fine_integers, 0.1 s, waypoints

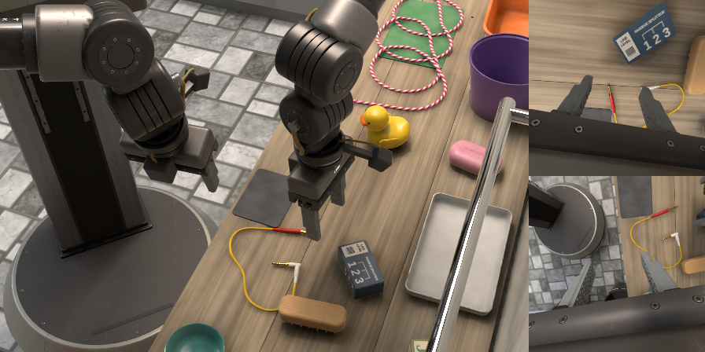R 433 132 181, -23 19 -95, 64 76 0, 65. L 496 315 75, 7 5 -100, 59 -81 0, 66. Camera 1114 6 921, -64 22 -74, 38 92 -5
43331,13175,18052,-9766,-26758,-1501,6529,49631,31497,7533,-29580,-9686,-1216,6588

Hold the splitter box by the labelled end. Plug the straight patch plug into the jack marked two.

42896,16608,15474,-13432,-23721,-3136,5423,51853,33276,7313,-30970,-3689,-2282,6588
